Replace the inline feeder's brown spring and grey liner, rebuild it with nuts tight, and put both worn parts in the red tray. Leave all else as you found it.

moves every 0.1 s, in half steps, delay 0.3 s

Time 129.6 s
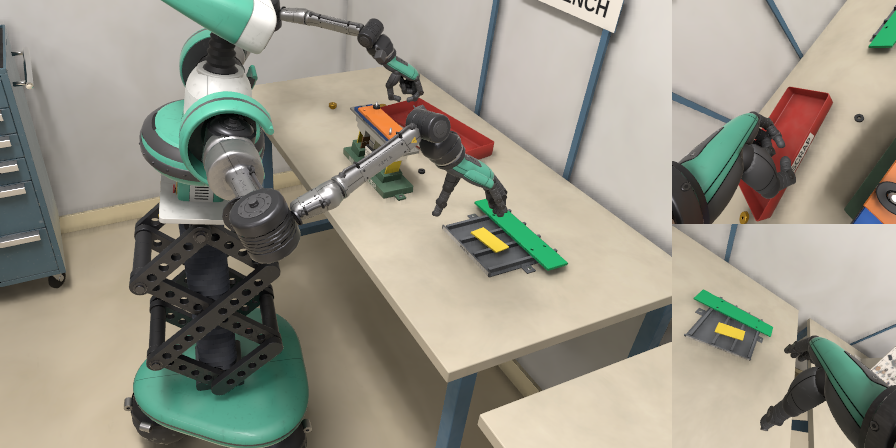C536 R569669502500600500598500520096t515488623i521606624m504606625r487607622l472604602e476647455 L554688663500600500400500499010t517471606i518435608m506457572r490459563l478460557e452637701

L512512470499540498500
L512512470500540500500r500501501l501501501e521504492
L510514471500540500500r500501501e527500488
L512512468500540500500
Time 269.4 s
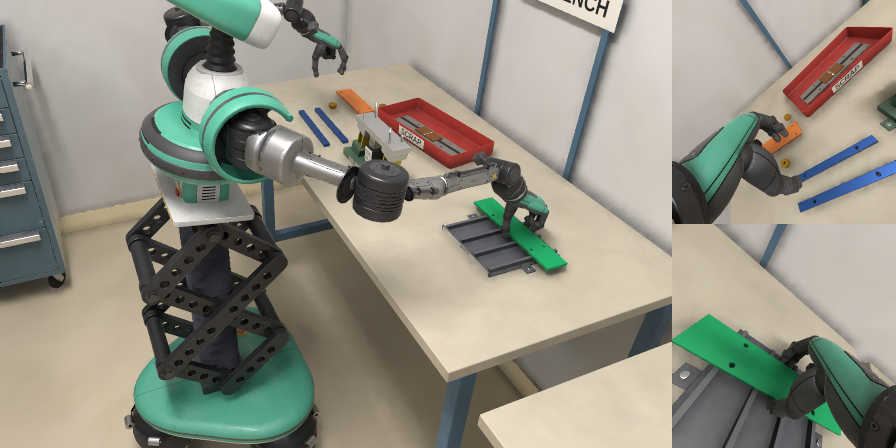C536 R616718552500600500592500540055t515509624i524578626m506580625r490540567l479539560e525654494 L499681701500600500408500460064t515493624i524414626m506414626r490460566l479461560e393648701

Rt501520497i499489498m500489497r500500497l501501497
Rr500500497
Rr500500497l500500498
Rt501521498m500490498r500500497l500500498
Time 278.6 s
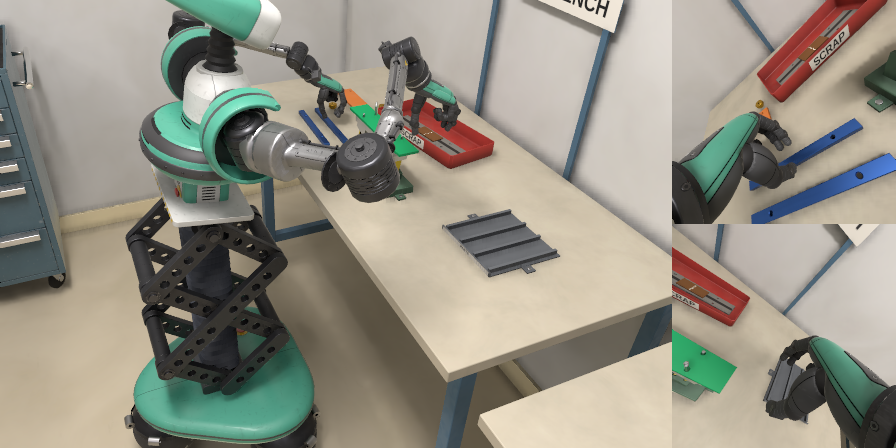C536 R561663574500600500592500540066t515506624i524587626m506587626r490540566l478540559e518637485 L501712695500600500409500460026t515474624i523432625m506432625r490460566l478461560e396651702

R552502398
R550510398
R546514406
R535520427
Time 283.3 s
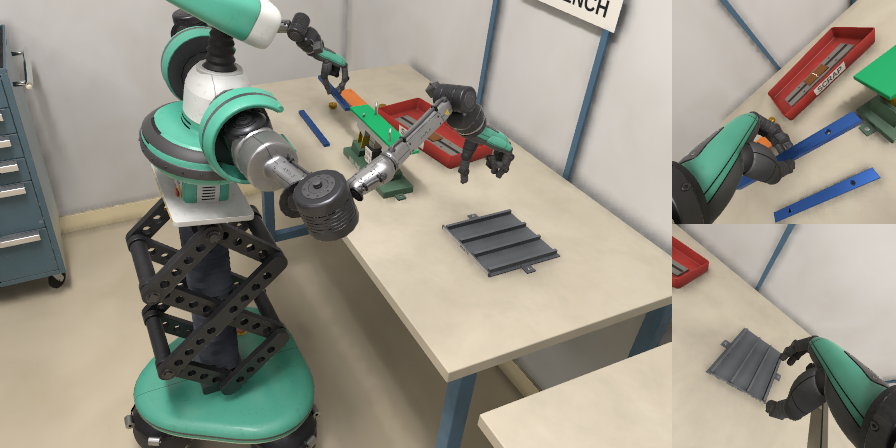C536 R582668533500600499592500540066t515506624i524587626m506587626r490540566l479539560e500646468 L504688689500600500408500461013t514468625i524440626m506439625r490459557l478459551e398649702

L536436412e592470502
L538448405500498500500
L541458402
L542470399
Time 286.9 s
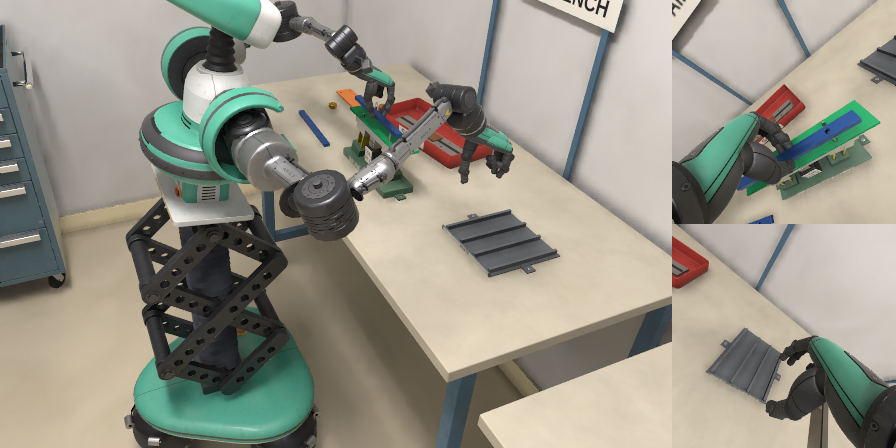C536 R582668533500600499592500540066t515506624i524587626m506587626r490540566l479539560e500646468 L532676621500600500410500457013t515468625i524440626m507439625r490457556l478458551e467638684

L500510500
L500510500m499509496e500500500
L500510500e500500500
L498510501e500502500
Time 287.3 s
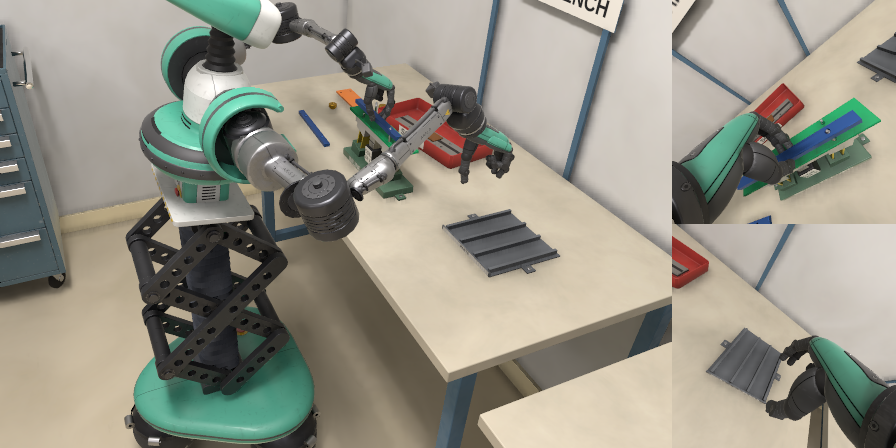C536 R582668533500600499592500540066t515506624i524587626m506587626r490540566l479539560e500646468 L532678621500600500410500457013t515468625i524440626m507439625r490457556l478458551e467639684

L498510501e500502500
L500510500
L500510500
L500510500
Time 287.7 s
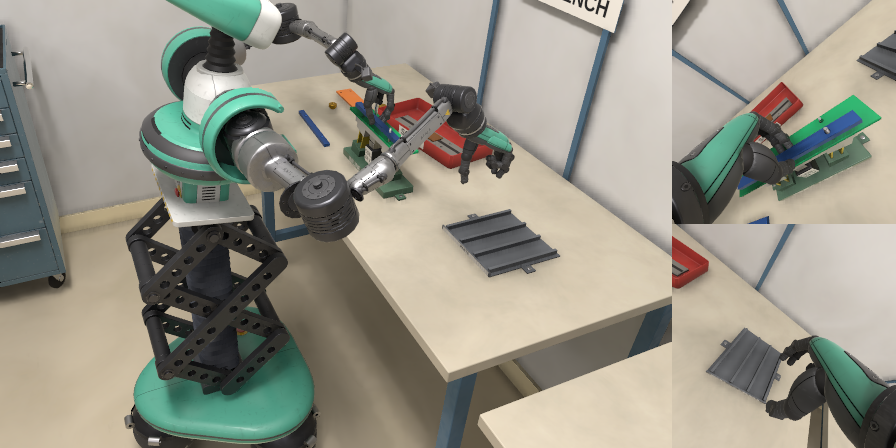C536 R582668533500600499592500540066t515506624i524587626m506587626r490540566l479539560e500646468 L532680621500600500410500457013t514468625i524440626m506439625r490457556l478458551e467639684

L500510500
L500510500
L500508500
L498506501
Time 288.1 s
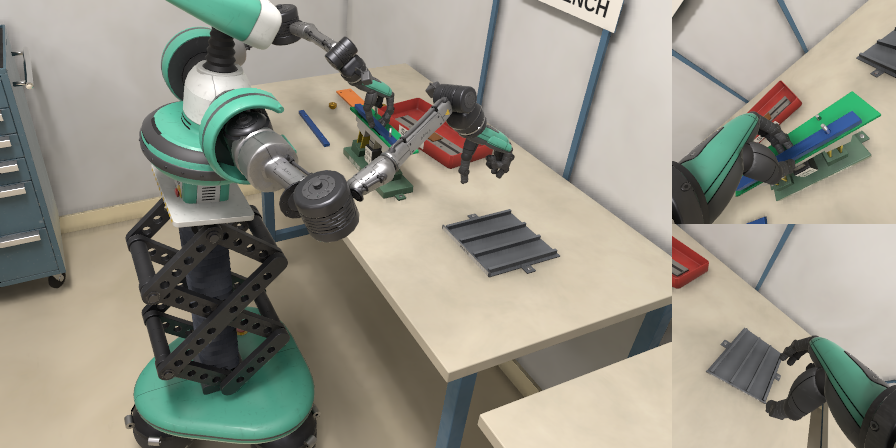C536 R582668533500600499592500540066t515506624i524587626m506587626r490540566l479539560e500646468 L532683621500600500410500457013t515468625i524440626m506440625r490457556l478458551e467640684

L500498500
hold
hold
hold
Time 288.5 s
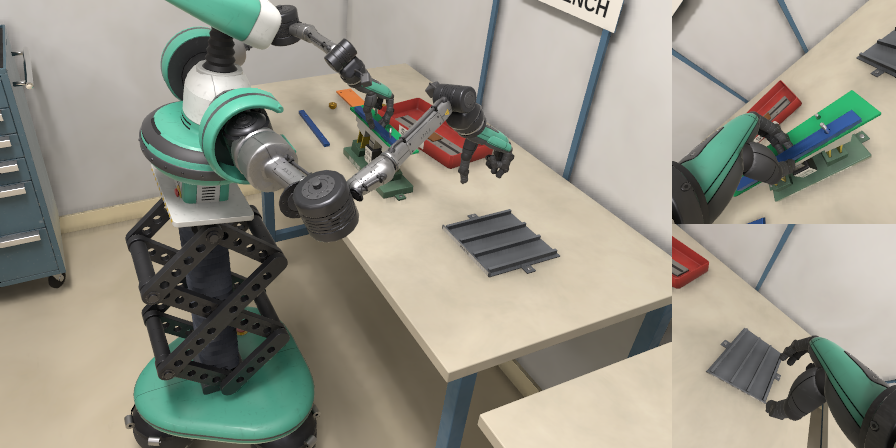C536 R581668533500600499592500540066t515506624i524587626m506587626r490540566l479539560e500646468 L532684621500600500410500457013t515468625i523440626m506440625r490457556l478458551e467641684

hold
hold
hold
hold
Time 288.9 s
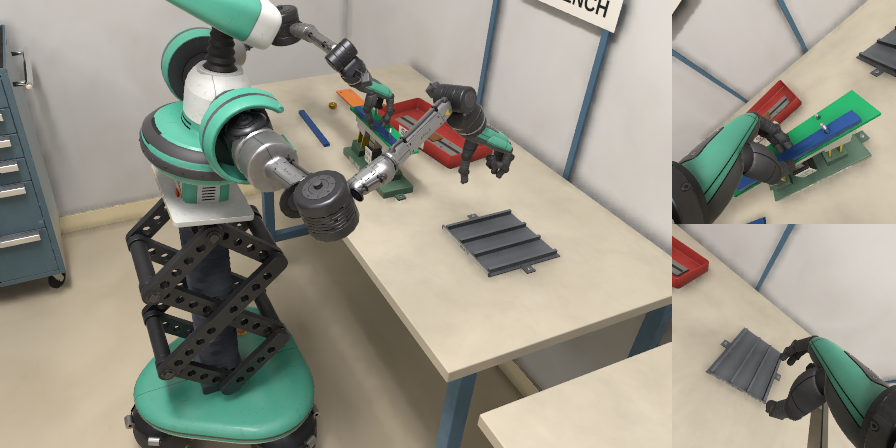C536 R582668533500600499592500540066t515506624i524587626m506587626r490540566l479539560e500646468 L532683621500600500410500457013t515468625i523440626m506440625r490457556l478458551e467641684

L498500501t501490497i500505498m500505498
L498498501t500499500i500501500m500501500
Lt500501500i500499500m500499500
L500498500t500501500i499498500m500498500
Lt500501500i499498500m500498500
Lt500502500i500497500m500497500
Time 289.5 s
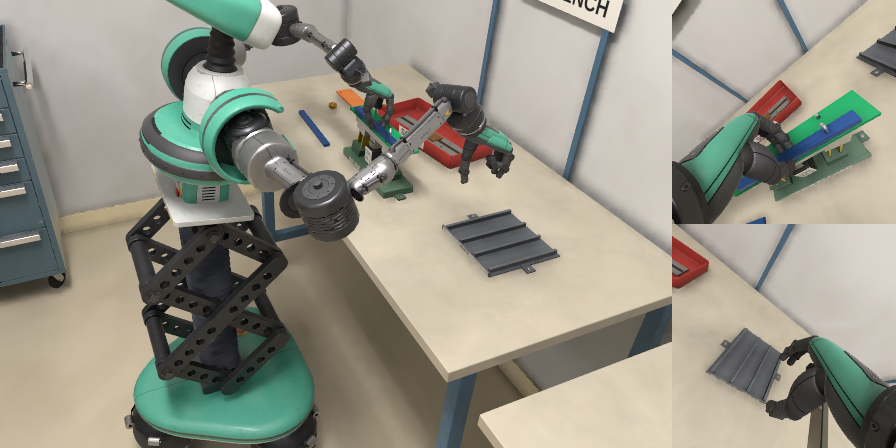C536 R582668533500600499592500540066t515506624i524587626m506587626r490540566l479539560e500646468 L532683621500600500410500457015t514470625i524440626m506439625r490457556l478458551e467641684

Lt500506500i500493500m500494500r500501502l500501501
Lt501504500m500495500r500502506l501502505
Lt501502499m500497500r500501505l500502504
Li500499499r500501503l501501506
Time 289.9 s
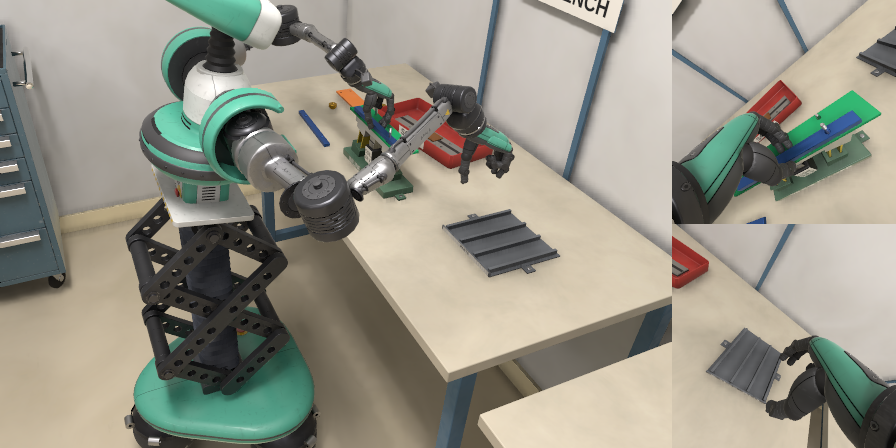C536 R582668533500600499592500540066t515506624i524587626m506587626r490540566l479539560e500646468 L532683621500600500410500457020t514472625i523437626m506436625r490457556l478458551e467641684

Lr500500502
Lr500500502l501500504
Lr500500502l500500502
L500498500r500500502
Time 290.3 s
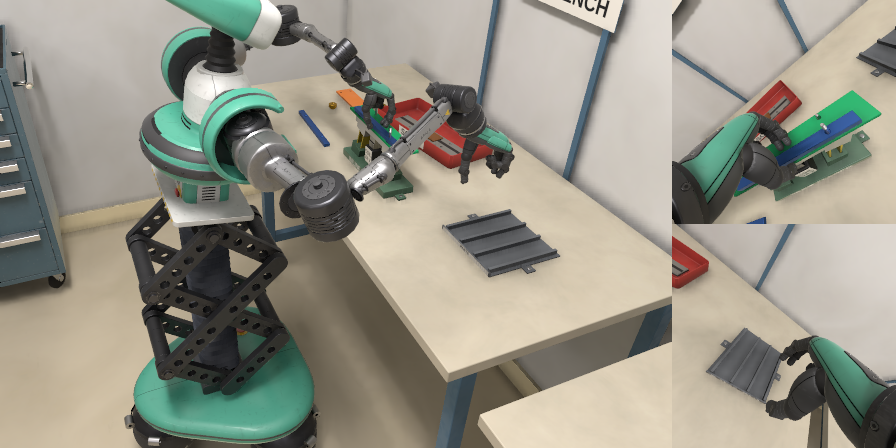C536 R582668533500600499592500540066t515506624i524587626m506587626r490540566l479539560e500646468 L532683621500600500410500457027t515474624i523432625m506432625r490459561l478461556e467641684

L500490500r500500502
L500478500r500500502
L496468506
L490460514r500501501
L478462532
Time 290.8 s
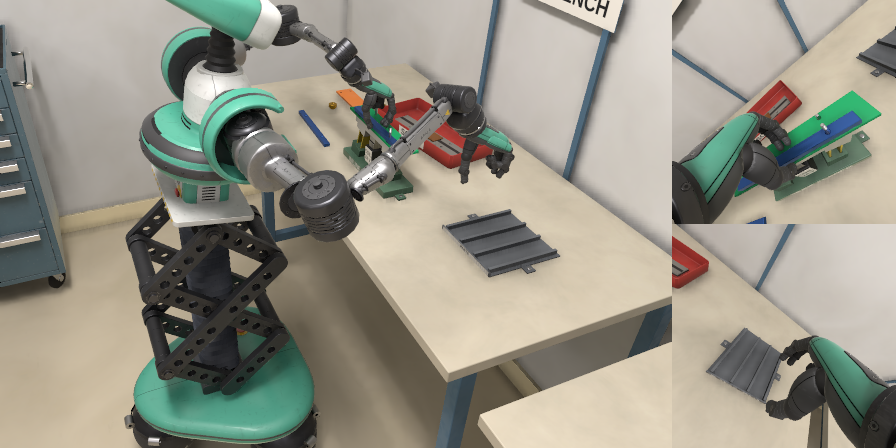C536 R582668533500600499592500540066t515506624i524587626m506587626r490540566l479539560e500646468 L532683621500600500410500457027t515475624i523432625m506432625r490459564l478461559e467640684

L460470559
L446484584e416502561
L439496595501502502500e398510565
L438506593e393516556
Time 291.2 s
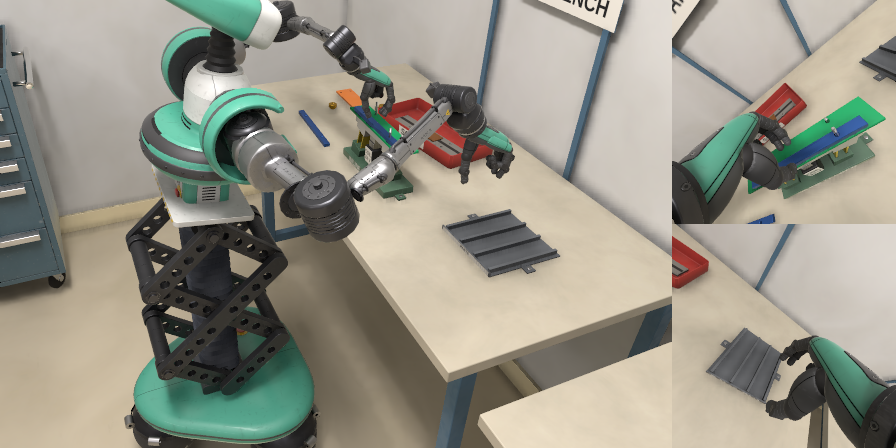C536 R582668533500600499592500540066t515506624i524587626m506587626r490540566l479539560e500646468 L530675624500600500410500457027t515475624i523432625m506432625r490460566l478461559e464638686

L438514593e384522549
L440518590
L440524590500502500500
L441528590
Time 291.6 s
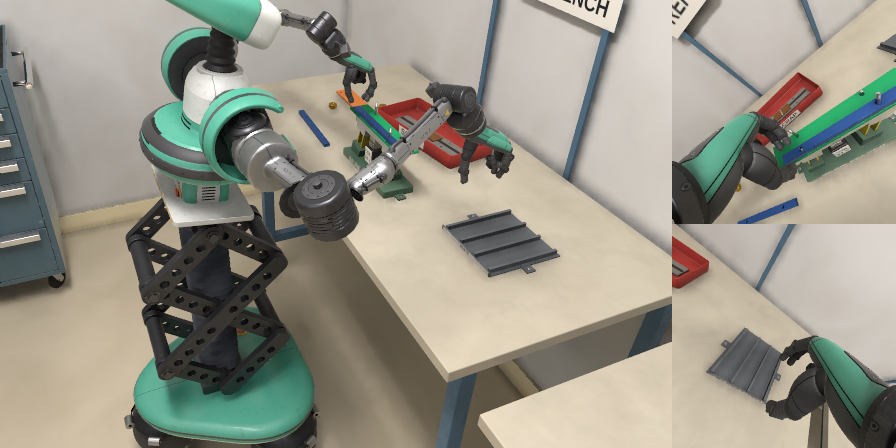C536 R582668533500600499592500540066t515506624i524587626m506587626r490540566l479539560e500646468 L518674642500600500409500458028t515475624i523432625m506432625r490460566l478461559e445640699

L443534589
L444542586
L446550584
L450558578499502503500
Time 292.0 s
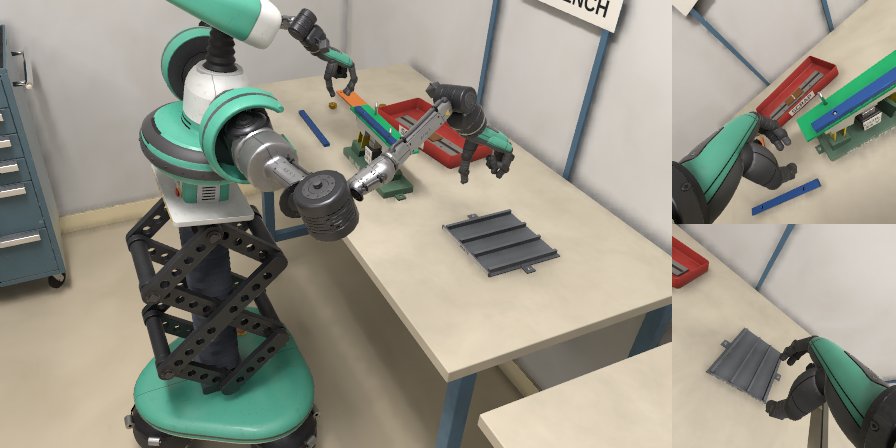C536 R582668533500600500592500540066t515506624i524587626m506587626r490540566l479539560e500646468 L506679661500600500409500459028t515475624i523432625m506432625r490460566l478461559e418645705

L454568572
L461578563500500500500
L470586547e452506479
L481580530
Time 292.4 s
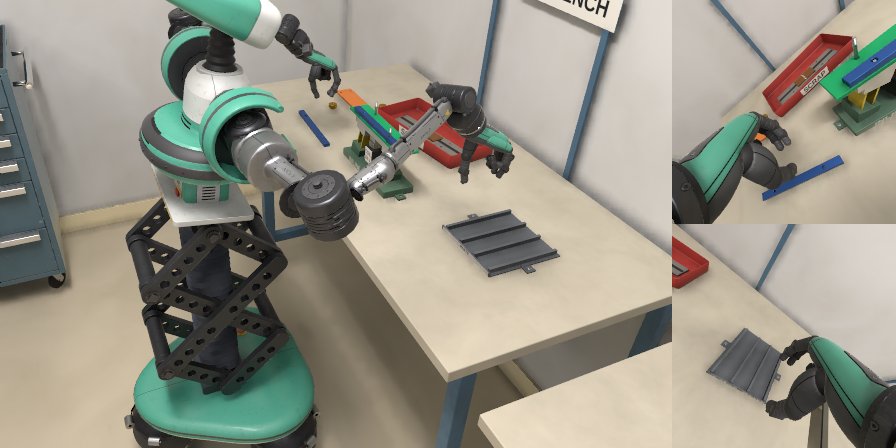C536 R582668533500600500592500540066t515506624i524587626m506587626r490540566l479539560e500646468 L495689678499600500409499460028t515475624i523432625m506432625r490460566l478461559e394648701

L491562516
L496542506
L500524500
L499512498
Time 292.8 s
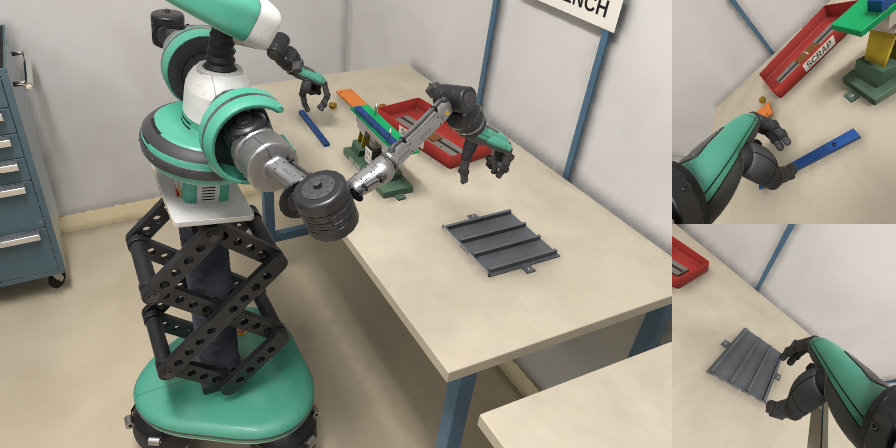C536 R582668533500600499592500540066t515506624i524587626m506587626r490540566l479539560e500646468 L488706688499600500408499460028t515475624i523432625m506432625r490460566l478461559e383649696

hold
L500500500
hold
hold
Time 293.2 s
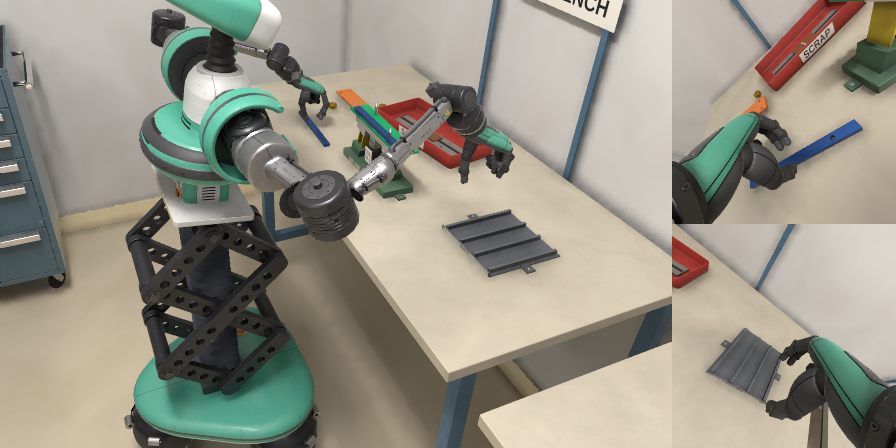C536 R582668533500600499592500540066t515506624i524587626m506587626r490540566l479539560e500646468 L487712689499600500408499460028t515475624i523432625m506432625r490460566l478461559e383649696

hold
L503510501500504500500
L503524503499508498500
L501534502
L500536500
L500526500
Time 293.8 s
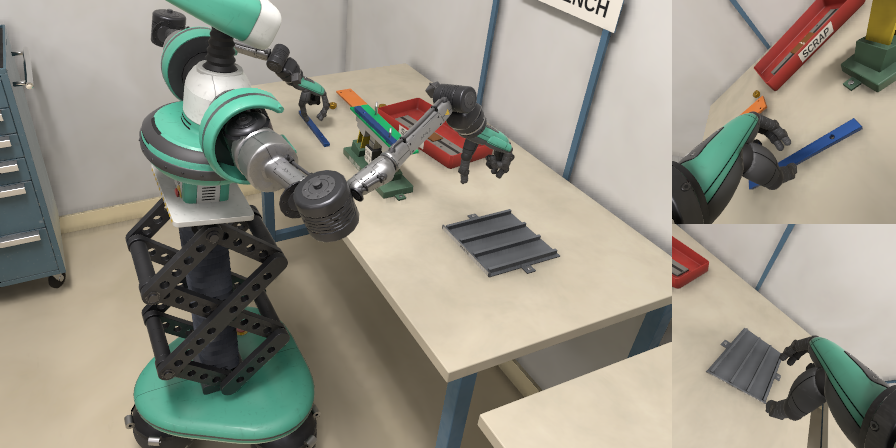C536 R582668533500600499592500540066t515506624i524587626m506587626r490540566l479539560e500646468 L488713689500600500408500461028t515475624i523432625m506432625r490460566l478461559e383649696

L500516500
hold
L500502500
Lt500496499i500501500m500502499
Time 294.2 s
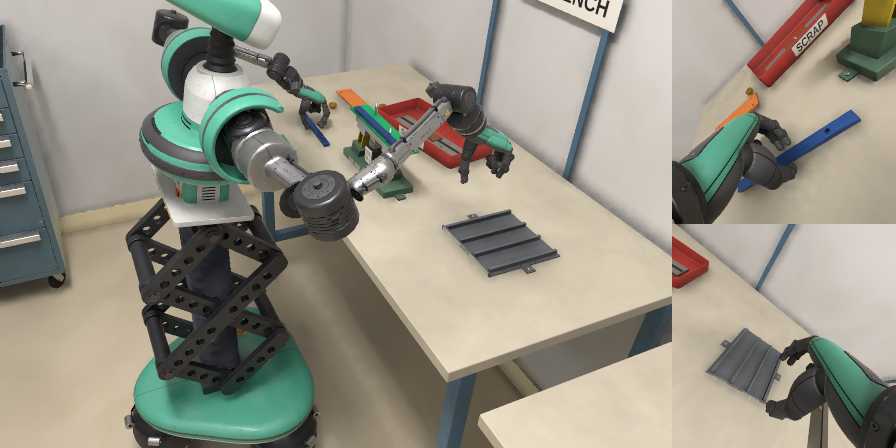C536 R582668533500600499592500540066t515506624i524587626m506587626r490540566l479539560e500646468 L488720689500600500407500463028t515475624i523432625m506432625r490460566l478461559e384650697

Lt501489498i500504499m500505498r500500498l501500498
Lt501483496i499507499m500508498r500500497
Lm500507498r500500497l501500497
L500498500t501490497i500505499m500506498r500500497
Lt501490497i500505499m500507498r500500497l500500498
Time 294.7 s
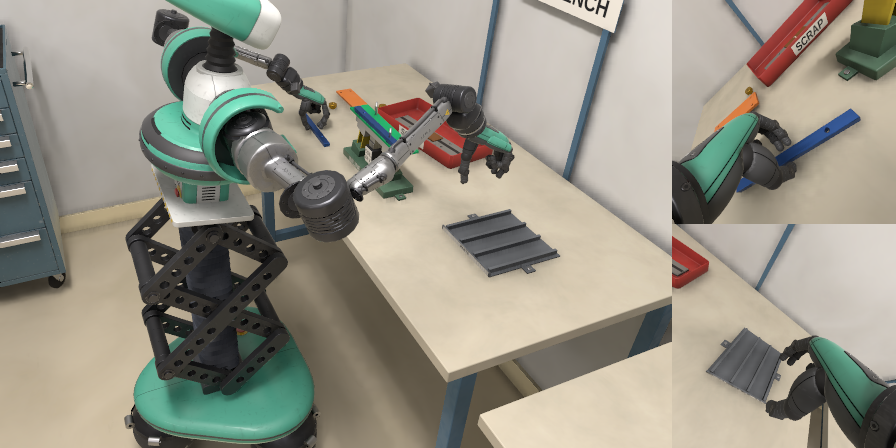C536 R582668533500600499592500540066t515506624i524587626m506587626r490540566l479539560e500646468 L488720689500600500407500463022t515471623i523433625m506434624r490460565l479461559e384650697

L500498500r500500497l500500498
Li499506499m499508498r500500497l500500498
Lt501488497r500500497l500499498
Ll500499498
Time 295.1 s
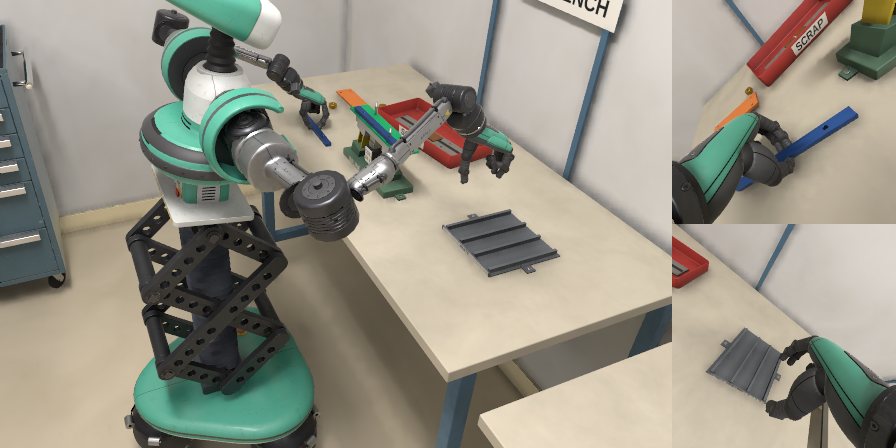C536 R582668533500600499592500540066t515506624i524587626m506587626r490540566l479539560e500646468 L488720689500600500407500463014t516466623i523437624m506437624r490460562l479460556e384650697

hold
Lt501486495i500506498m500508497r500499499l500499498
hold
hold
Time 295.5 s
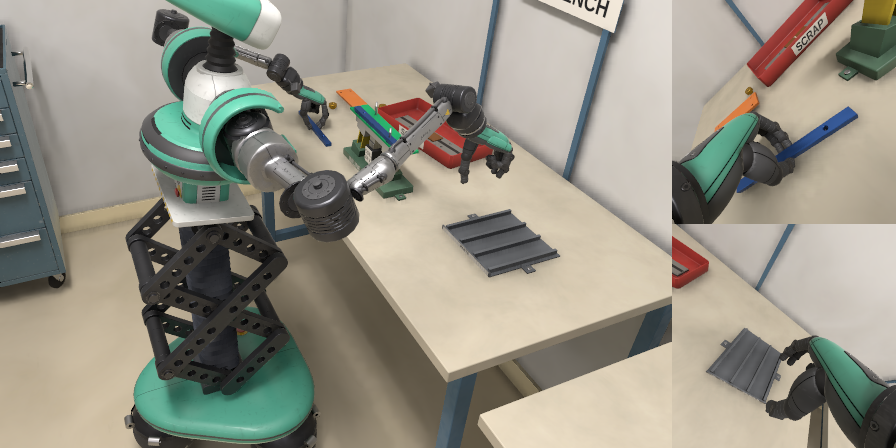C536 R582668533500600499592500540066t515506624i524587626m506587626r490540566l479539560e500646468 L488720689500600500407500463013t516466623i523437625m506438625r490460558l479460553e384650697

L500486500t500486496r499499499
L500470500
L499452498
L500440496r500498499
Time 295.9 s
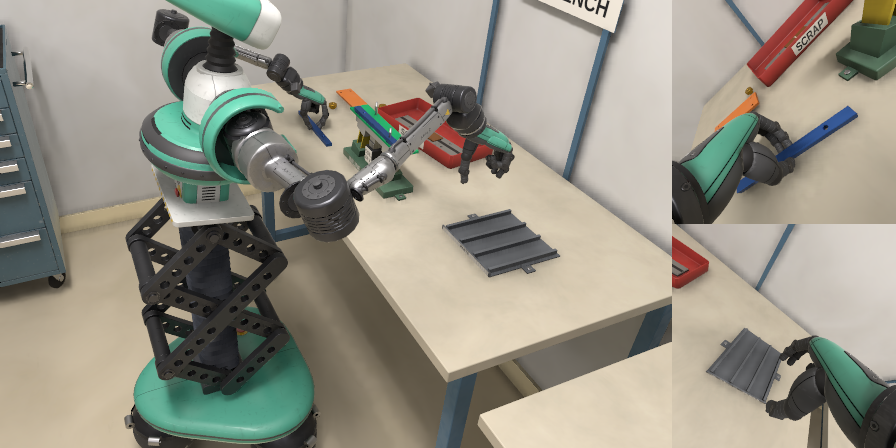C536 R582668533500600499592500540066t515506624i524587626m506587626r490540566l479539560e500646468 L488720689500600500407500463013t516466623i524437625m506438625r491459557l478459551e384650697

L507420489
L515404482
L525398469
L534404458
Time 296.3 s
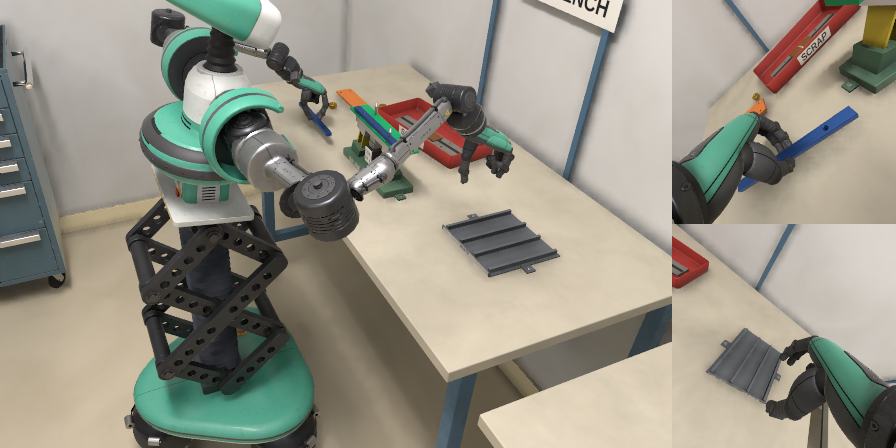C536 R582668533500600499592500540066t515506624i524587626m506587626r490540566l479539560e500646468 L488710689500600500407500463013t516466624i524438625m506438625r490458556l478459551e383649696

L540412447
L548418440
L554428433e608484528
L557436428503498501500
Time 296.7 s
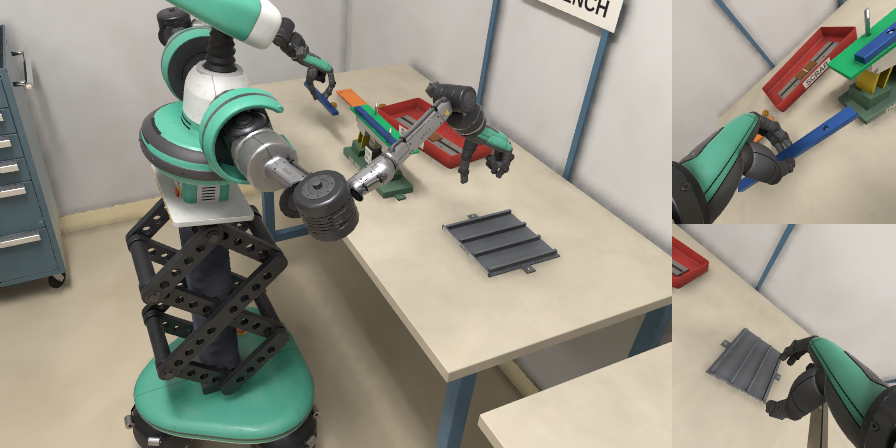C536 R582668533500600499592500540066t515506624i524587626m506587626r490540566l479539560e500646468 L494690682500600500407500463013t516466624i524438625m506438625r490457556l478459551e388648699

L560444425
L562452420500498500500
L564460419
L565464416
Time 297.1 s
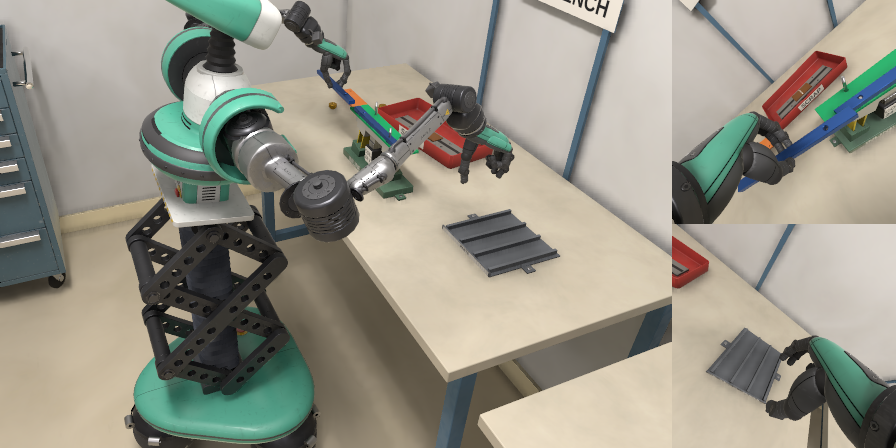C536 R582668533500600499592500540066t515506624i524587626m506587626r490540566l479539560e501646468 L505675668500600501407500462013t516466624i524438625m506438625r490457556l478459551e409646704

L567470416499498498500
L568478413e607470456
L568486413500498500500e600470448
L566492414
